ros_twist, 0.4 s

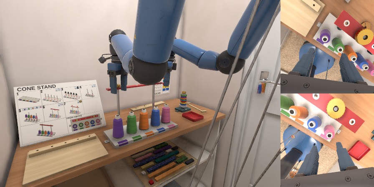R 517 -149 265, 2 3 -100, 69 -72 0, 42. L 515 145 266, 3 1 -100, 43 -90 0, 60. Base. Camera -116 417 424, 82 -51 -25, -52 -85 0

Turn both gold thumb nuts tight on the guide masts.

right_twist: {linear: {x: -0.147, y: -0.068, z: -0.111}, angular: {x: -0.01, y: 0.00, z: 1.77}}
right_gripper: {position: 0.059}
left_twist: {linear: {x: -0.099, y: 0.170, z: -0.074}, angular: {x: -0.03, y: 0.04, z: 1.74}}
left_gripper: {position: 0.060}
cmd_vel: {linear: {x: 0.000, y: 0.000}, angular: {z: 0.000}}
